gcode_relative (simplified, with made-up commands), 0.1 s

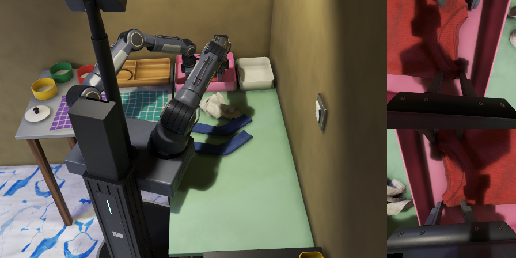R 675 -174 33, -1 5 -100, 94 34 1, 41. L 628 -44 27, 11 -1 -99, -94 -33 -10, 38. Base. Camera -1040 -708 1368, 68 28 -68, 33 -94 -6

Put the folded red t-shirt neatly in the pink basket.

T1 G91 G1 X0.5 Y0.2 Z-1.2
T2 G91 G1 X0.3 Y-0.4 Z-1.4
